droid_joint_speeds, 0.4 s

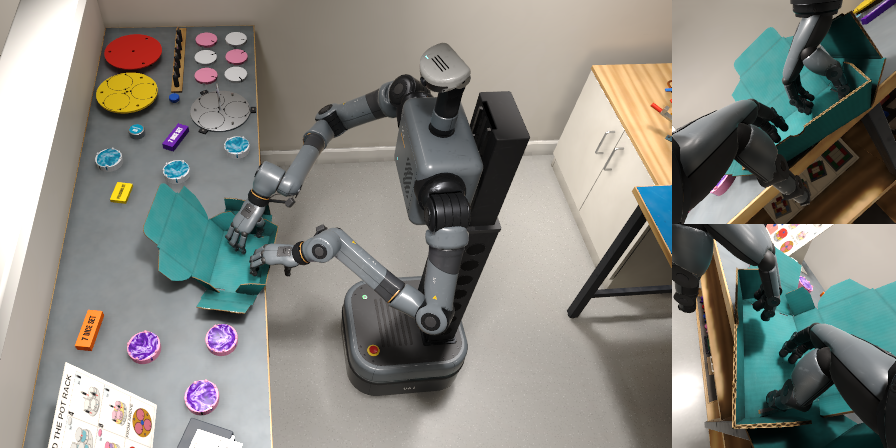R joints 43 30 -54 102 37 -65 25, 573 38 882, 0 0 -100, 73 68 0, 57, tips 17 10 124, 27 83 125, 6 84 125, -16 83 121. L joints -2 32 -29 128 -1 -59 34, 524 146 897, 31 -6 -95, -93 20 -31, 79, tips 17 14 122, 27 -88 125, 6 -77 125, -16 -80 121. Torso joints 656. Base. Camera 523 1170 2408, -11 -61 -79, -99 11 5

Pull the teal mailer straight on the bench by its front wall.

[0.00, 0.00, 0.00, 0.00, 0.00, 0.00, 0.00, 0.41, 0.000, 0.000, 0.000, 0.000, 0.000, 0.000, 0.000, 0.000, 0.000, 0.000, 0.000, 0.000, 0.00, 0.00, 0.00, 0.00, 0.00, 0.00, 0.00, 0.24, 0.000, 0.000, 0.000, -0.001, 0.011, 0.000, 0.000, 0.016, 0.000, 0.001, 0.016, 0.000, 0.000, 0.000, 0.000, 0.000]
